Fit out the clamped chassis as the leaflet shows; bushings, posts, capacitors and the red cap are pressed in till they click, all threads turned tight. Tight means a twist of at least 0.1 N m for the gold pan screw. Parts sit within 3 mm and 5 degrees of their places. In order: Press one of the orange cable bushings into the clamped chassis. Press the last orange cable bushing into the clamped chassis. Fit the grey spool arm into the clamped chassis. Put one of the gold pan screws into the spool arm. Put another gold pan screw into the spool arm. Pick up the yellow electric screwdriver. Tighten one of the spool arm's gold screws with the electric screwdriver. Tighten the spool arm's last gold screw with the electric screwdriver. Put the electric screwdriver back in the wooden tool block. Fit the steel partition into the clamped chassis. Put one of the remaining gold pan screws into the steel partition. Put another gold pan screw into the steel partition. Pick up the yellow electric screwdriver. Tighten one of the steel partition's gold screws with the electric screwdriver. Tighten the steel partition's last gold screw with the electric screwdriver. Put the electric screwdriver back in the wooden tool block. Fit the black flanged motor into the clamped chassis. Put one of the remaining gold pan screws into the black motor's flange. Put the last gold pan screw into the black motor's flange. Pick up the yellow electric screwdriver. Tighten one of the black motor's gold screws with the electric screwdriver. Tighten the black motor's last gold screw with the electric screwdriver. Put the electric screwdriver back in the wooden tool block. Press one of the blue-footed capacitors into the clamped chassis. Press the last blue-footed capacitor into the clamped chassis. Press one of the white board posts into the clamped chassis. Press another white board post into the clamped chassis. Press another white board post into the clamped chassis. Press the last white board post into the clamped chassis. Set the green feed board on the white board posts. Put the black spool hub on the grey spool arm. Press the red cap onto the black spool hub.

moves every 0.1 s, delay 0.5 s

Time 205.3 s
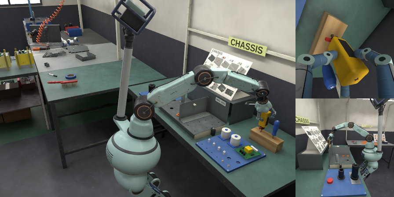C527 R687698575539588526575453547042t500474646i525515646m473516646e577623560

Ri502501500
Rm501499500
hold
hold
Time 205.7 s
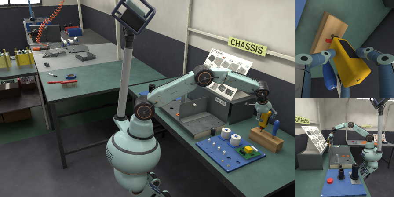C527 R687699574539589525575453547058t500465646i532519646m467520646e578623560

R497494499
R495488497
R493483495
R491481494
R490478494
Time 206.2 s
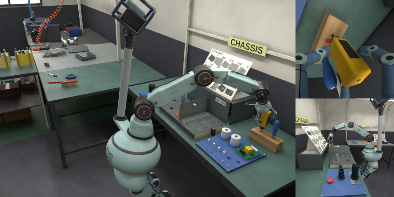C527 R687699574539589525575454547066t500459646i536521646m465521646e578623560

R490479495t500494500i505503500m495503500
R490479495
R489479497499500501500
R480481505499499502500i502501500
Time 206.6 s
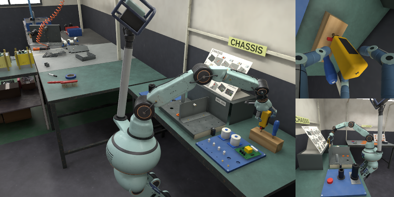C527 R684692572539588525575453547066t500459646i536521646m465521646e574618559

R471484516499498502500
R464488526498498503500
R461494533498497503500
R460498535498497503500
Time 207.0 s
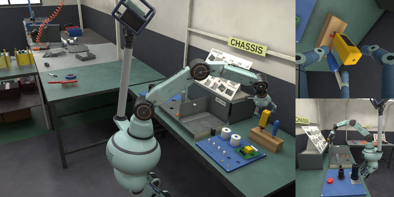C527 R679683570539589525575454548076t500454646i540523646m461523646e569612559

R460500536498497504500
R461502537498497504500
R461504537498497503500
R461504537498496503500
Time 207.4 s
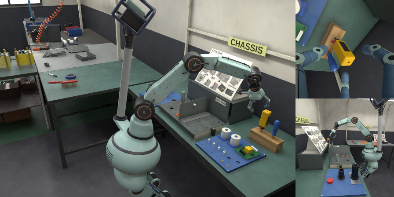C527 R667678579536590524575457550077t500453646i540524646m460524646e558600563

R461504537498496503500
R462504537498497503500
R462504537498497503500
R462505538498497503500
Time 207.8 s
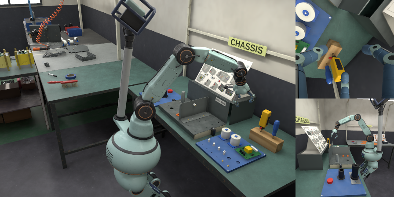C527 R649678595531592523574462555077t500453646i540524646m460524646e546593569

R462505537498497503500
R461504537499497503500
R461504537499497503500
R462504537498497503500
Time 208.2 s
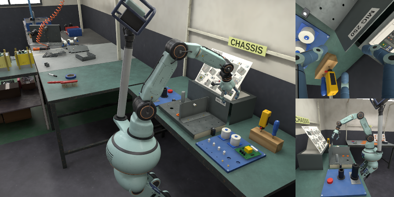C527 R632680611527594521573466560077t500453646i540524646m460524646e538589573

R462504537498497503500
R462504537498497503500
R461504538498497503500
R462503538499497503500
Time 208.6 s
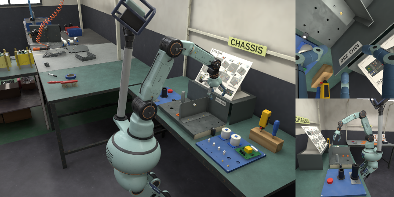C527 R613682629522596519571471564077t500453646i540524646m460524646e532587576

R461503538499496503500
R462503537498496502500
R461502537498497502500
R461502537498497502500
